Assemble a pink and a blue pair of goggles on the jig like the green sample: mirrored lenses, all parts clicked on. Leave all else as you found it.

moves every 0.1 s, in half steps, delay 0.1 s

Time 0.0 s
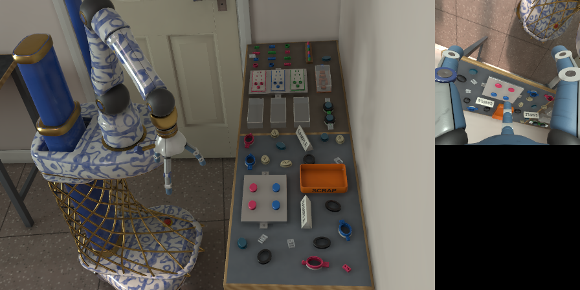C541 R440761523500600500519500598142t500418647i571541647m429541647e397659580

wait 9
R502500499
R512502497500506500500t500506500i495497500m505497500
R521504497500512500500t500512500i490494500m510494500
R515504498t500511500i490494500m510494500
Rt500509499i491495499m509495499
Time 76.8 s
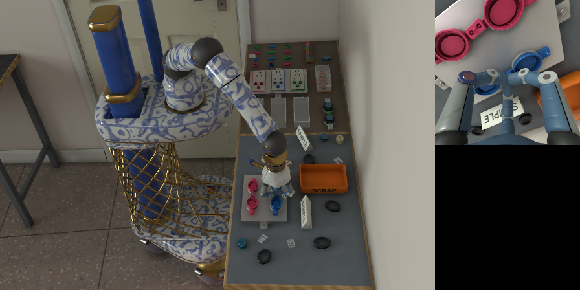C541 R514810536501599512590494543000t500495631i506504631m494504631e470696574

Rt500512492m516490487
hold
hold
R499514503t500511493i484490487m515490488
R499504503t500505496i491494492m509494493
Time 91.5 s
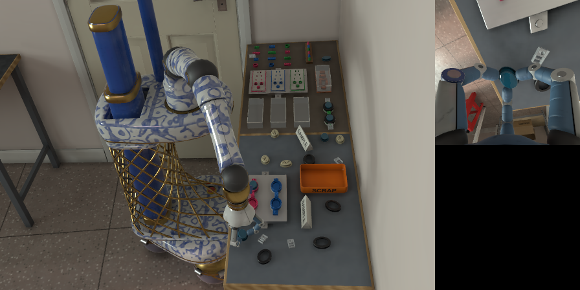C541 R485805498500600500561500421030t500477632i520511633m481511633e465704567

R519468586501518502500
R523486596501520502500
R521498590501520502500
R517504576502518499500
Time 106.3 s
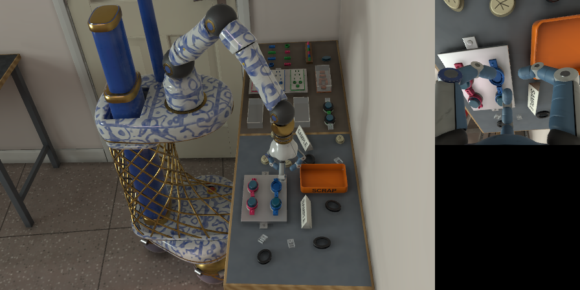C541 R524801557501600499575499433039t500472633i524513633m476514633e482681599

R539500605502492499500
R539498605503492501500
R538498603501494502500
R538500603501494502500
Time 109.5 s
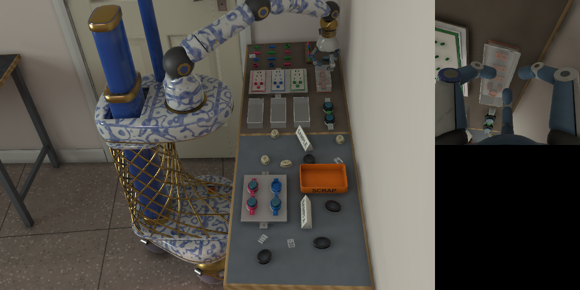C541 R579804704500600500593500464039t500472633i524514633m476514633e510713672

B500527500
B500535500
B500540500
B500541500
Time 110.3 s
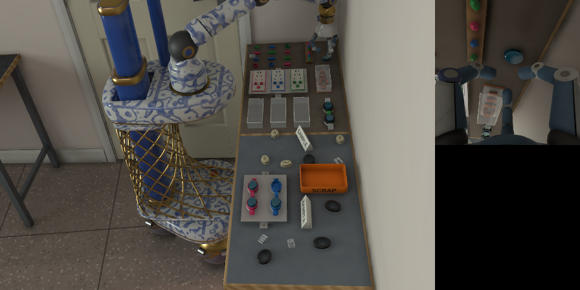C541 R582804732500600500593500464039t500472633i524514633m476514633e512713698

hold
hold
hold
hold
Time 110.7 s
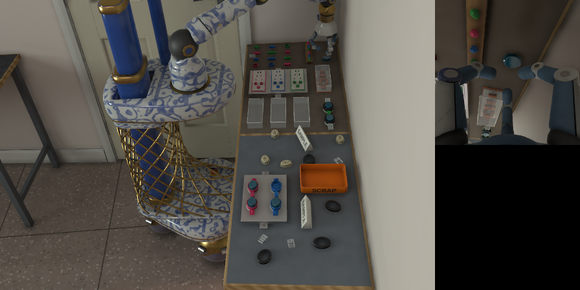C541 R582804733500600500593500464039t500472633i524514633m476514633e513713701

R503512505
R508524509500502500500
R510532513
R507536512500502500500
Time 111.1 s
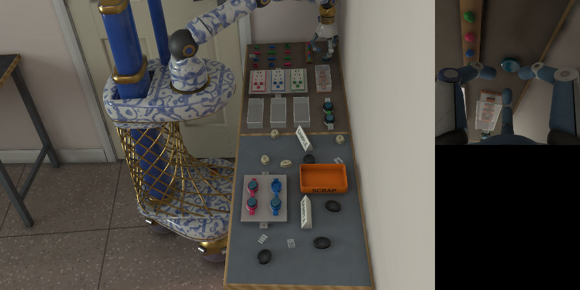C541 R583808735499600500593500463039t500472633i524514633m476514633e514719702

R504536507
R502534503
R501524502
R500512500
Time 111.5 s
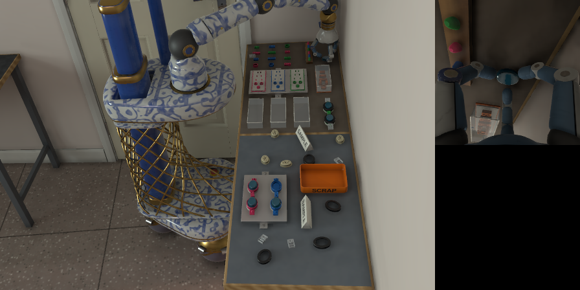C541 R584815736499600500593501463039t500472633i524514633m476514633e515725703

R500504500
hold
Rt500503500i497498500m503499500
Rt500506500i495497500m505498500
hold
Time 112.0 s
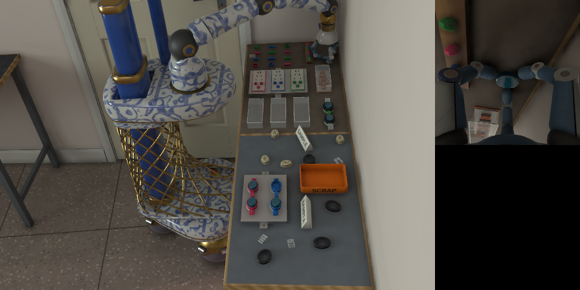C541 R584816736500600500593500463038t500473633i523513633m476513633e515725703

Rt500504500i495498500m505497500
Rt500503500
Rt500500499i497498498m503498498
Rt500502497i494497495m506497496
Rt500504496i491495494m508495494
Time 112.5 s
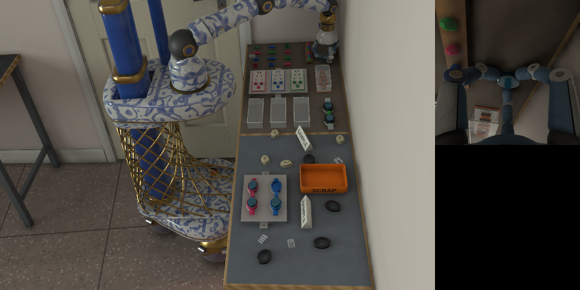C541 R584816736500600500593500463029t500477633i519511634m480511634e515725703

Rm508496495
Ri491496495
hold
hold
R500488500
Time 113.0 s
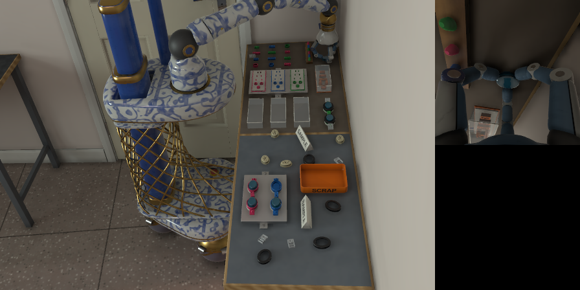C541 R584816736500600500593500463030t500477632i520510633m480511633e515725703

R501476497502502499500
R497458490500506500500
R490446480500512500500
R483446456500518500500
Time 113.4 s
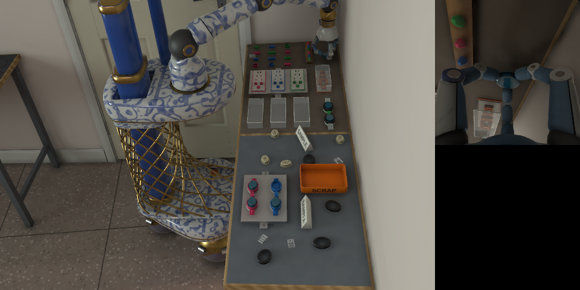C541 R583808734500600500591500459030t500477632i520510633m480511633e514717702

R474452429500522500500
R467468410500522500500
R462486402498522501500
R461496400499524503500
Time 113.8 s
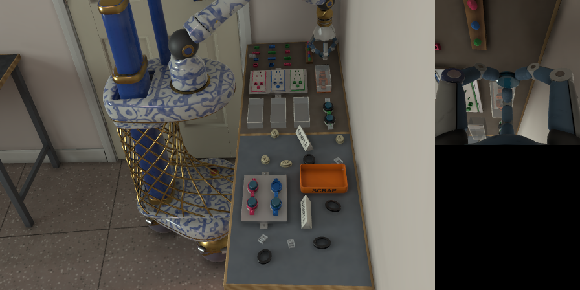C541 R576801716501600500583500444030t500477632i520510633m480511633e508699693

R461498400499524503500
R463500399498524501500
R461500400498524501500
R460500398498524501500
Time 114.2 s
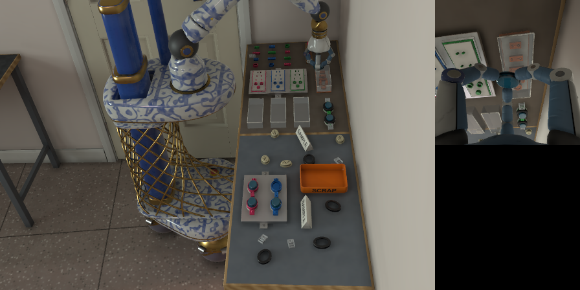C541 R569801697501600500573500431030t500477632i520510633m480511633e505690686

R463498399500522500500
R463498399501522502500
R461500400499524503500
R461500400498524501500
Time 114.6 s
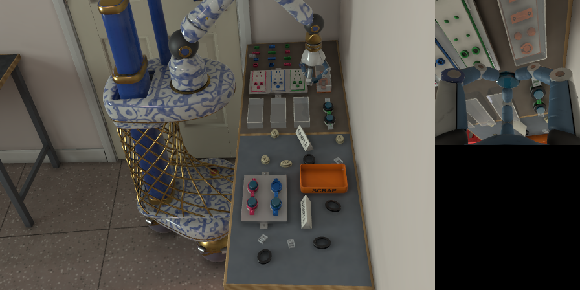C541 R560801674500600501560500420030t500477632i520510633m480511633e501683676

R463500399500524500500
R462500397498524501500
R463500399498524501500
R462498402500524500500
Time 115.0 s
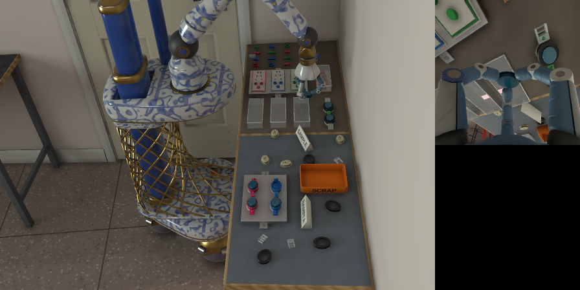C541 R551801649500600500541500409030t500477632i520510633m480511633e497679664

R462498402500522500500
R462500402498522501500
R463500399499524503500t500504498i491497495m508496494
R463500399501524502500
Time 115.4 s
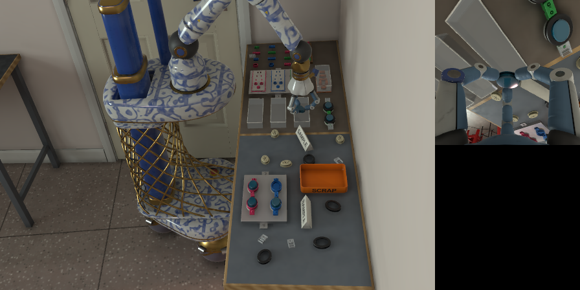C541 R543801630500600500527500404030t500477632i520510633m480511633e495678657

R463500399500524500500
R461500400497524499500
R461500400498522501500
R464500401500522500500
